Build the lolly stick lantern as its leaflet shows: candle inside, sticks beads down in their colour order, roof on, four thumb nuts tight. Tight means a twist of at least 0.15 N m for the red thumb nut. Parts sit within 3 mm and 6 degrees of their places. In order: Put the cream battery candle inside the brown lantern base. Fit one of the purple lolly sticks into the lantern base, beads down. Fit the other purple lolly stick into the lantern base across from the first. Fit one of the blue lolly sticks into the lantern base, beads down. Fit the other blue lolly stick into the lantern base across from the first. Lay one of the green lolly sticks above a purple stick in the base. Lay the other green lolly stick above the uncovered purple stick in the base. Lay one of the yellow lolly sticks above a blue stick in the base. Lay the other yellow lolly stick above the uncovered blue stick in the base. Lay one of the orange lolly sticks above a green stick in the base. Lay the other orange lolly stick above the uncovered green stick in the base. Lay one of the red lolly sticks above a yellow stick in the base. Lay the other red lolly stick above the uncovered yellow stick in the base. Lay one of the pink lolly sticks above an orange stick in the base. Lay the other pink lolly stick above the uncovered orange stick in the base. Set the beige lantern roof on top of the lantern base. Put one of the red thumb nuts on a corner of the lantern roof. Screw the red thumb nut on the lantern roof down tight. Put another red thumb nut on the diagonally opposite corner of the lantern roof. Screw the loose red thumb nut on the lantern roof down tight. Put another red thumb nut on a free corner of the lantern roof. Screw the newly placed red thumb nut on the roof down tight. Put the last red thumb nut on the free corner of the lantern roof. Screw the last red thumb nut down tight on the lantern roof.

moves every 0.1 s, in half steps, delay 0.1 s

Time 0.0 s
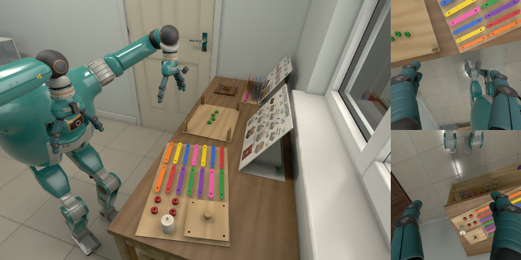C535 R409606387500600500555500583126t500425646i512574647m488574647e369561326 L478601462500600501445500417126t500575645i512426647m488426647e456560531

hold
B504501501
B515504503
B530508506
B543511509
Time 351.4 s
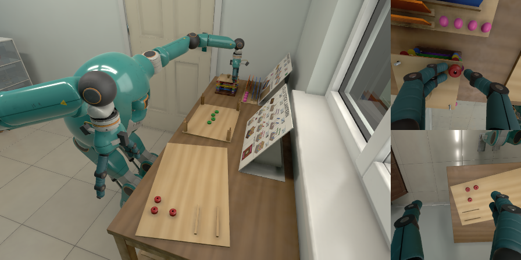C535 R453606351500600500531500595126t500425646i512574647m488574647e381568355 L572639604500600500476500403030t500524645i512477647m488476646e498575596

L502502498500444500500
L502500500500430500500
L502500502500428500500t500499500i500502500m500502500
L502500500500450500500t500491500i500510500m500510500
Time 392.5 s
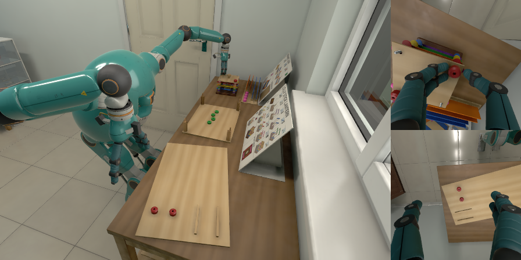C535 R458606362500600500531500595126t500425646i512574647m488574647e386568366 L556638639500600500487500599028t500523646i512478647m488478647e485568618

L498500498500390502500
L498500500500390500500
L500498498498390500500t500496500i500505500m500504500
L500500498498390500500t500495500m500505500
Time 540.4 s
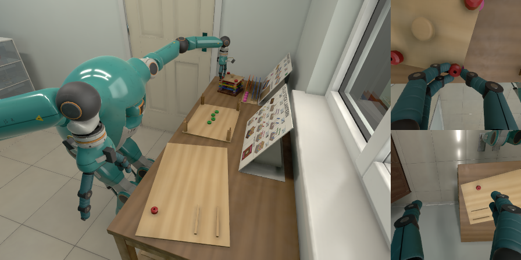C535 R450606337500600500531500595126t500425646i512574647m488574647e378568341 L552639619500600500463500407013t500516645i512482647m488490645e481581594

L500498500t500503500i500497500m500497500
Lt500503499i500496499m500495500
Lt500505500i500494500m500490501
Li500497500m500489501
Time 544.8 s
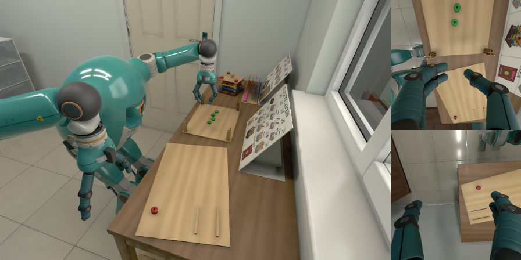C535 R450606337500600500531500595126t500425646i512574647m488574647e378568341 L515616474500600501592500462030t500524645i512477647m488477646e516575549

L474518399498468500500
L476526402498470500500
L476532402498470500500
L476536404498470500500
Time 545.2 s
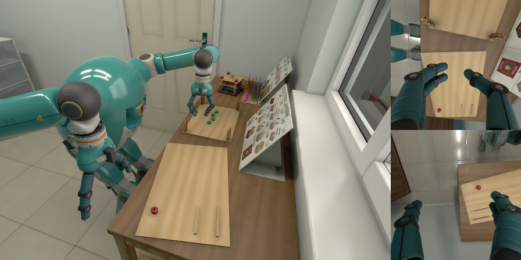C535 R450606337500600500531500595126t500425646i512574647m488574647e378569341 L510620454500600500598500482030t500524645i512477647m488477646e520575527

L475540406500470500500
L475540406500470500500
L476540404498470500500
L478538404498472500500
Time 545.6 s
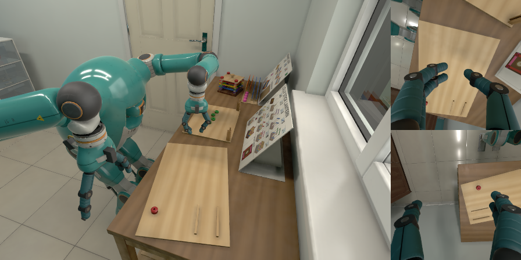C535 R450606337500600500531500595126t500425646i512574647m488574647e378569341 L504630430500600501600500508030t500524645i512477647m488477646e519578505

L477538406498472500500
L476540404498470500500
L476540404498470500500
L477538406498470500500
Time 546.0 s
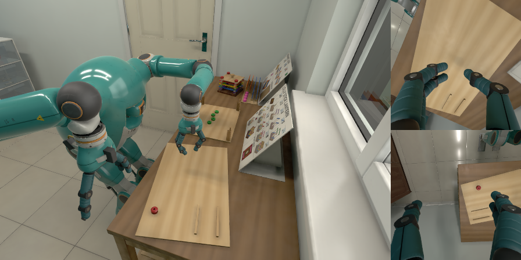C535 R450606337500600500531500595126t500425646i512574647m488574647e378569341 L499637412500600500596500527030t500524645i512477647m488477646e511582485

L478534414498474500500
L484526436498482500500
L491516462498488500500
L497506483
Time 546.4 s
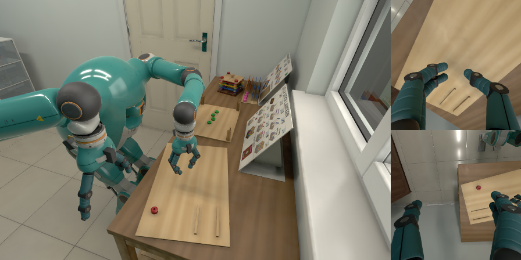C535 R450606337500600500531500595126t500425646i512574647m488574647e378569341 L494645393500600500589500546030t500524645i512477647m488477646e499586468

hold
hold
hold
B499496497
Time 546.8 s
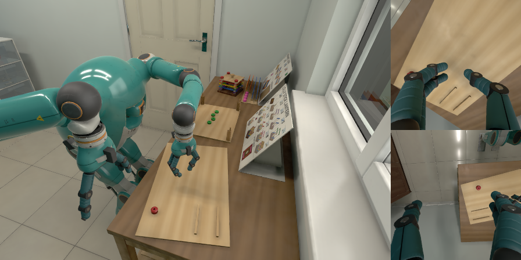C535 R450606337500600500531500595126t500425646i512574647m488574647e378569341 L494646391500600500588500547030t500524645i512477647m488477646e497587466

B498489490
B496481481
B494475475
B493472472
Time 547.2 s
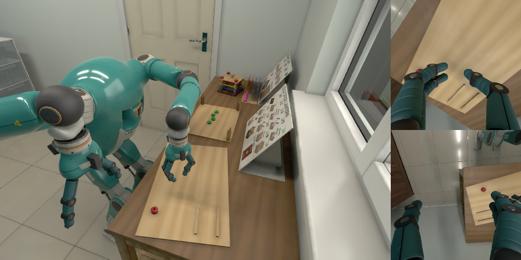C535 R444606332500600500534500594126t500425646i512574647m488574647e372569338 L490646385500600499589501545030t500524645i512477647m488477646e495587460

B493471472
B494474474
B496479479
B497486486
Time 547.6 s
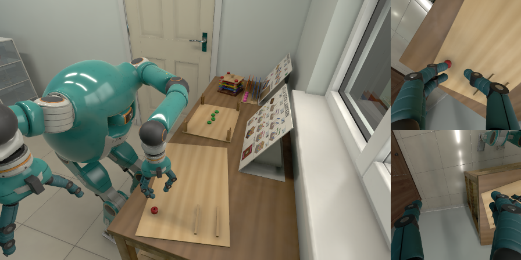C535 R422606316500600500542500591126t500425646i512574647m488574647e353569330 L473646365500600500593500536030t500524645i512477647m488477646e486587441

hold
hold
hold
hold
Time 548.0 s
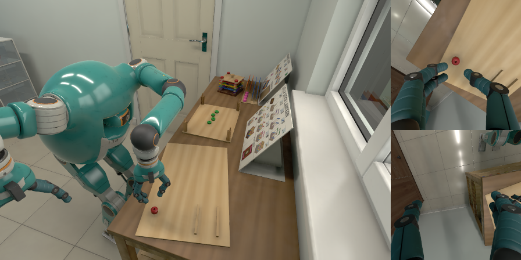C535 R419606314500600500544500590126t500425646i512574647m488574647e348569328 L470646362500600500594500535030t500524645i512477647m488477646e483587436

hold
hold
hold
hold
L500518500
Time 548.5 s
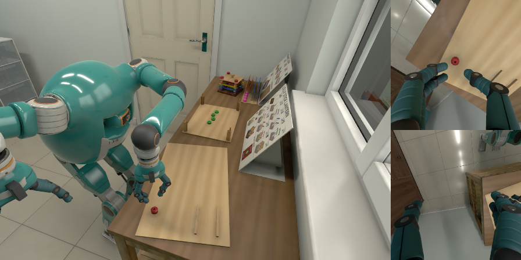C535 R419606314500600500544500590126t500425646i512574647m488574647e348569328 L470646362500600500594500535030t500524645i512477647m488477646e483587436

L500536498
L500542498
L502538498
L500524500
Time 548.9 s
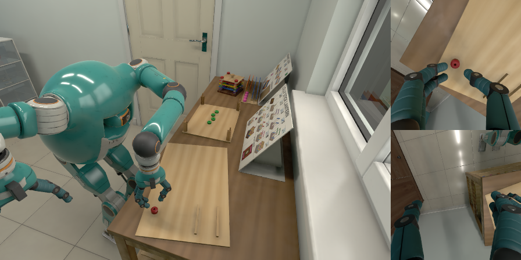C535 R419606314500600500544500590126t500425646i512574647m488574647e348569328 L470652362500600500594500535030t500524645i512477647m488477646e483590436

hold
L500500500
hold
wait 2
L500510500500498500500
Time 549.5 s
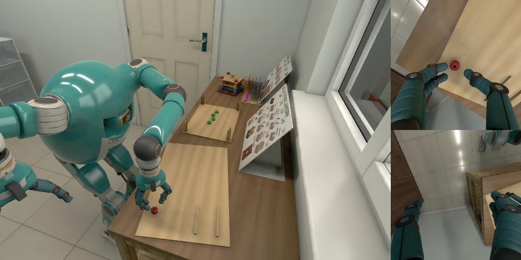C535 R419606314500600500544500590126t500425646i512574647m488574647e348569328 L470655362500600500594500535030t500524645i512477647m488477646e483592436

L500522500
L498534500
L498538500t500496500i500505499m500503500
L500528500i500506499m500504500
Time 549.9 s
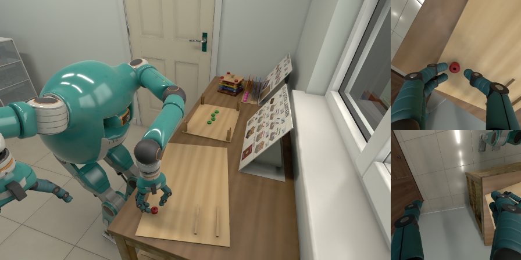C535 R419606314500600500544500590126t500425646i512574647m488574647e348569328 L470658362500600500594500535030t500524645i512477647m488477646e483594435

L502516500t500496500m500504500
Lt500496500i500505500m500504500
Lt500496500m500504500
Lt500495498i500503499m500504499
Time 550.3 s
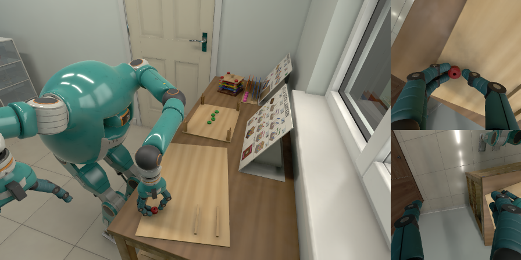C535 R419606314500600500544500590126t500425646i512574647m488574647e348569328 L470663362500600500594500535021t500519645i512482646m488481646e483597435

Lt500489496i500508497m500508497
Lt500488495i500509497m500509497
Lt500490496
Lt500490496m500509497
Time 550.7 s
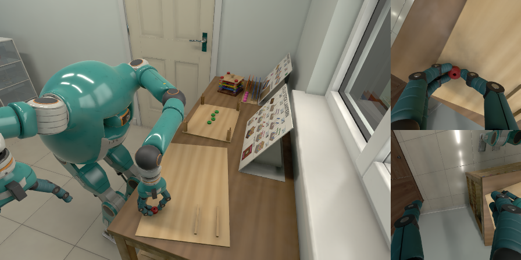C535 R419606314500600500544500590126t500425646i512574647m488574647e348569328 L470663362500600500594500535015t500516644i512485646m488483646e483597435

Lt500491497
L500498500t500492497i500506498m500508497
L500486500i500505498
L502468502m500508498
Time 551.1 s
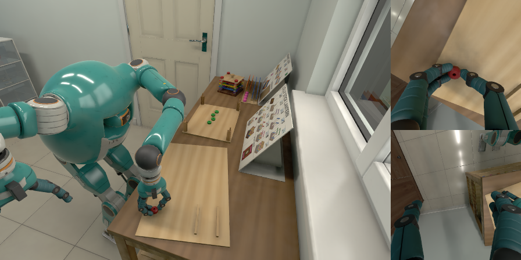C535 R419606314500600500544500590126t500425646i512574647m488574647e348569328 L470663362500600500594500535014t500516644i512486646m488483646e483597435

L509446516500494500500t500493498m500507498
L516432534500490500500i500504499
L522428547500486500500
L526432556502482500500i500503499
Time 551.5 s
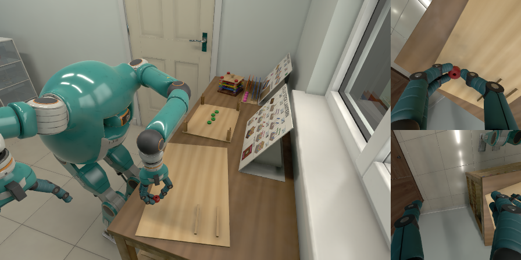C535 R419606314500600500544500590126t500425646i512574647m488574647e348569328 L472651367500600499592500540014t500516645i512486646m488483646e487590439

L529436559502482500500t500494498m500506498
L526440554502482500500t500495498i500503499
L521454541502486502500m500505498
L513470527500492502500i500503499
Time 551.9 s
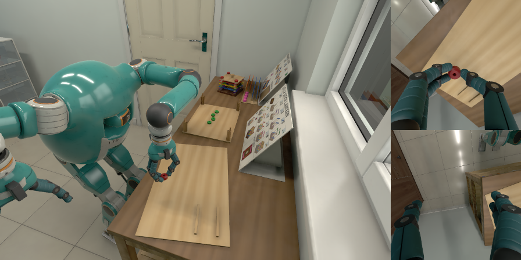C535 R419606314500600500544500590126t500425646i512574647m488574647e348569328 L478637379500600499585500552015t500516645i512486646m488483646e497582450

L506486513t500495498
hold
L500500500502500500500
hold
